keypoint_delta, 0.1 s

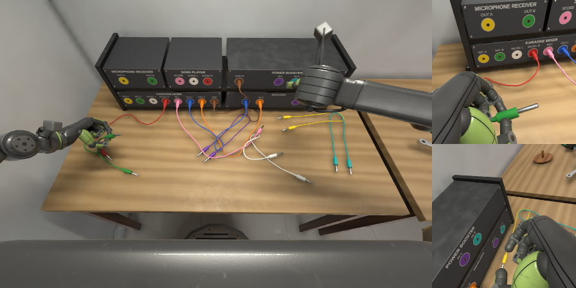R 244 370 432, -23 67 71, 97 17 16, 14, tips 17 27 106, 17 68 108, 6 44 74, -10 40 66, -22 39 59. L -349 512 337, 56 82 8, 13 1 -99, 1, tips 19 -35 106, 19 -56 108, 7 -45 62, -10 -43 56, -23 -42 50. Base. Head 0 58. Camera 639, 0 85 52, 100 0 0

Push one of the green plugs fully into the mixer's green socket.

R500500500496500500504502501t500500500i500500500m500500500r500500500l500500499 L497464503502499501504499492t501485491i504517489m500500500r499500500l501499499 B500500500
